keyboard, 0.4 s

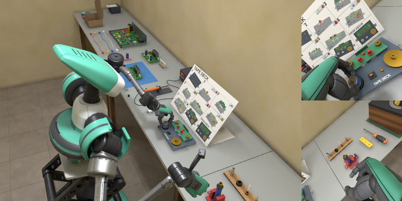R 193 894 702, 0 61 79, 76 52 -40, 13, tips 15 27 124, 15 67 125, 6 43 74, -10 40 66, -22 39 60. L 101 1040 1189, 4 100 2, -92 5 -39, 25, tips 16 -26 124, 23 -66 125, 7 -67 125, -10 -43 56, -22 -42 51. Base. Camera 1096, 1 60 80, 100 -2 0

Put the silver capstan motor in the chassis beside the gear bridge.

R> x1 L> f3 x15
